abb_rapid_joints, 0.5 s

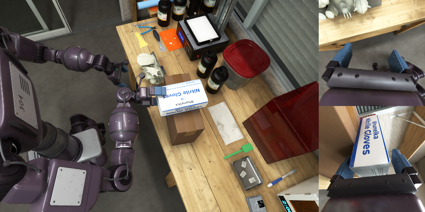R joints 42 21 -62 98 -43 -91 -4, 615 -55 1060, 95 -32 -1, 1 -1 100, 94. L joints 4 33 -26 111 23 -61 11, 495 216 869, 55 -22 -80, -40 -92 -2, 94. Torso joints 326. Camera 415 -428 1898, 18 36 -91, 93 -36 5
T_ROB_R: MoveAbsJ [41.8,21.3,-62.3,97.5,-43.3,-91.5,-3.8], vmax, fine, tool0;
T_ROB_R: g_MoveTo 93.5;
T_ROB_L: MoveAbsJ [3.6,32.6,-25.9,111.0,22.7,-61.2,11.2], vmax, fine, tool0;
T_ROB_L: g_MoveTo 94.0;
Set_torso [326.3];

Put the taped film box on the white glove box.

T_ROB_R: MoveAbsJ [36.7,21.2,-65.6,106.4,-48.7,-97.7,-5.2], vmax, fine, tool0;
T_ROB_L: MoveAbsJ [4.5,32.4,-25.9,111.5,22.2,-63.0,11.7], vmax, fine, tool0;
